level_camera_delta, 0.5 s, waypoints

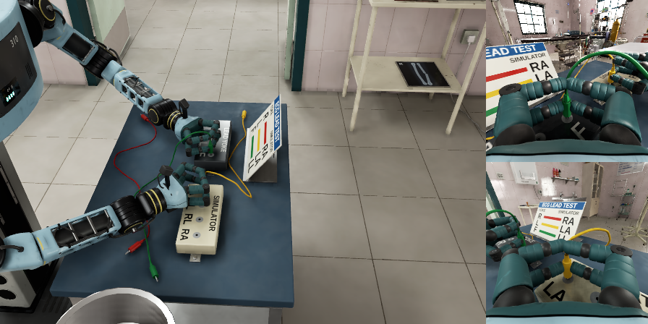R -87 728 809, 80 1 59, 59 4 -80, 0, tips 19 -6 110, 19 3 105, -19 11 109, -19 -11 109. L -80 726 935, 72 1 -69, -69 4 -72, 0, tips 19 5 108, 19 -6 108, -19 -11 107, -19 11 107. Base. Camera 806, 0 64 76, 100 0 0

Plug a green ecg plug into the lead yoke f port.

R500511500t500512489i500488491m500483486r500517486 L500511500500500500500t500490491i500516485m500515488r500486488 B500500500
